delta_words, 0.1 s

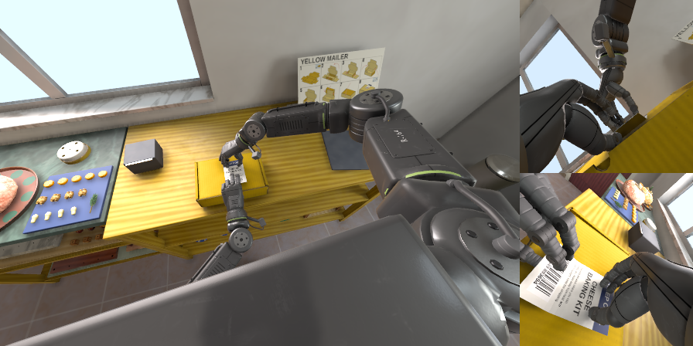R -103 545 378, 0 100 0, -100 0 -5, 30, tips 14 18 105, 18 61 106, 3 61 105, -11 61 102, -23 63 92. L -86 534 299, -19 47 86, 7 88 -46, 24, tips 13 -20 104, 20 -56 105, 5 -57 105, -8 -35 55, -18 -33 50. Base. Head -17 58. Camera 632, 0 85 53, 100 0 0

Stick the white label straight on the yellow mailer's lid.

R right 1 down 6 tipaway 0 open 1t499502500i500501500m500503501r500500500l500500500 L left 6 up 5 near 26 tipaway 0 open 7t499507500i500500500m500500500r500501501l500500500 B500500500 E499499
